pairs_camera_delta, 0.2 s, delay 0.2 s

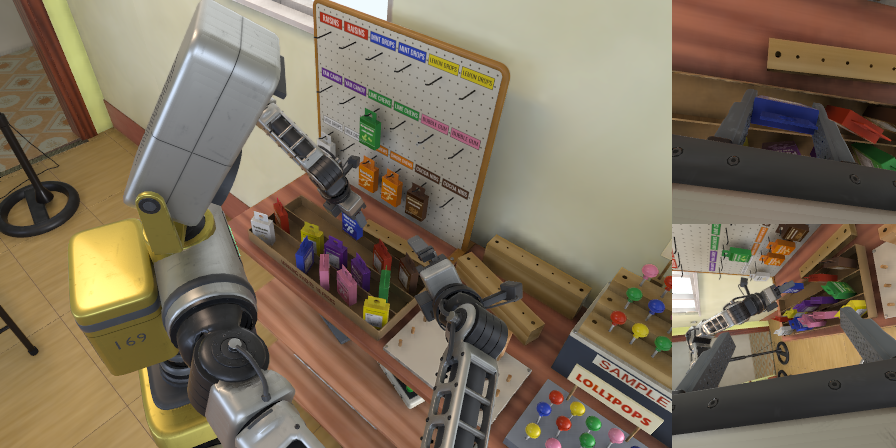R 157 81 838, -11 -28 95, 45 84 30, 110. L 44 -20 1274, 32 44 84, 67 51 -53, 55. Base. Camera 1002, -1 -71 -70

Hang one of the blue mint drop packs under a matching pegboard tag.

R: position x=+0 y=-1 z=-1 | L: position x=-4 y=-119 z=-55 rotation rx=+0.0 ry=-0.8 rz=-0.9 grip=-3 | base forward=+0 left=+0 turn_left=+0.0
